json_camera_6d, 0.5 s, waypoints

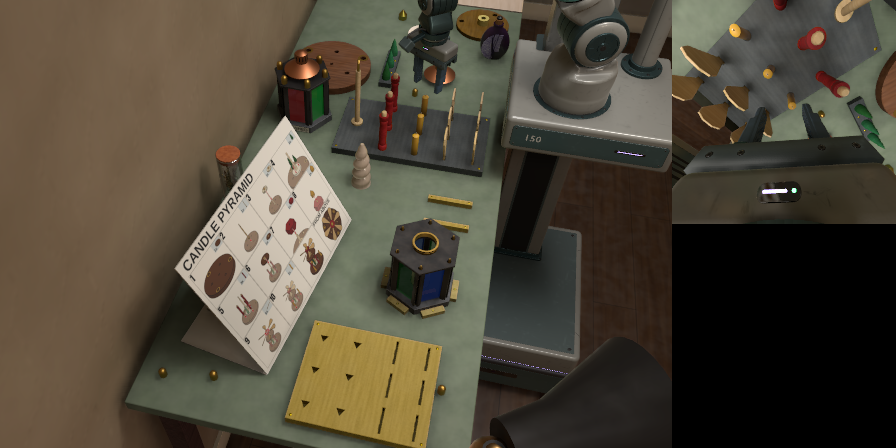R 219 -337 1618, 1 65 76, -71 -53 46, 52. Base. Camera 1145, 0 -65 -76
{"arm": {"position": [0.219, -0.337, 1.618], "rotation": [-0.700, 0.544, -0.462, -0.714, -0.527, 0.461], "gripper": 0.052}, "base": [0.000, 0.000, 0.000]}

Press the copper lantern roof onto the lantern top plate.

{"arm": {"position": [0.283, -0.453, 1.776], "rotation": [-0.694, 0.549, -0.467, -0.720, -0.522, 0.456], "gripper": 0.052}, "base": [0.000, 0.000, 0.000]}
